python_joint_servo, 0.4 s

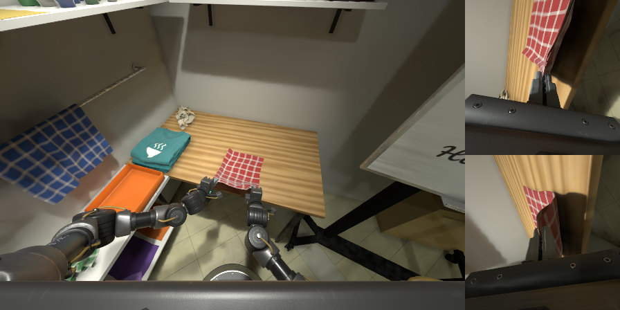R joints -3 -3 -37 93 44 -29 -90, 521 -108 98, 87 -7 -49, -48 13 -87, 3. L joints 35 28 -88 91 27 -37 146, 566 90 99, 80 -34 -49, -48 13 -87, 3. Torso joints 914. Base. Head 0 49. Camera 128 0 807, 66 0 -75, 0 -100 0
right.servo_j([-0.048, -0.049, -0.639, 1.624, 0.761, -0.500, -1.575])
right.gripper.move(0.003)
left.servo_j([0.605, 0.493, -1.543, 1.581, 0.468, -0.647, 2.540])
left.gripper.move(0.003)
torso.move(0.914)
base.move(0.000, 0.000, 0.000)
head.move(0.000, 0.852)

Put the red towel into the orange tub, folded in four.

right.servo_j([-0.019, -0.043, -0.653, 1.786, 0.803, -0.590, -1.703])
right.gripper.move(0.000)
left.servo_j([0.641, 0.538, -1.532, 1.759, 0.555, -0.773, 2.446])
left.gripper.move(0.000)
